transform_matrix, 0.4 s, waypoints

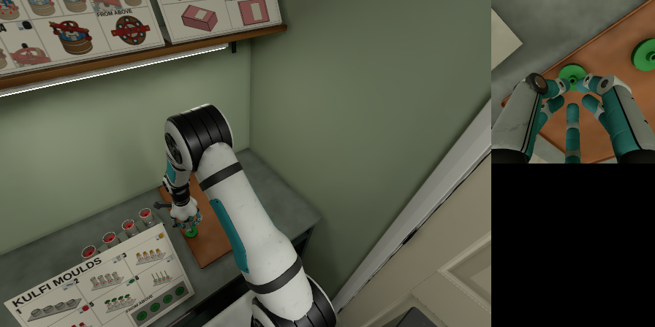R 575 26 77, 1 1 -100, 2 -100 -1, 25, tips 0 -20 147, 19 -6 147, 12 17 147, -12 16 147, -19 -6 146. Base. Camera 11 139 912, 59 -42 -69, -57 -82 0
matrix: 1.000 0.021 0.006 0.575 0.021 -1.000 0.006 0.026 0.006 -0.006 -1.000 0.077; gripper: 0.025; thumb: 0.000 -0.020 0.147; index: 0.019 -0.006 0.147; middle: 0.012 0.017 0.147; ring: -0.012 0.016 0.147; little: -0.019 -0.006 0.146
base: 0.000 0.000 0.000

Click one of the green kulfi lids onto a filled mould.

matrix: 1.000 0.021 0.006 0.573 0.021 -1.000 0.004 0.024 0.006 -0.004 -1.000 0.066; gripper: 0.024; thumb: 0.000 -0.021 0.147; index: 0.020 -0.006 0.147; middle: 0.013 0.017 0.147
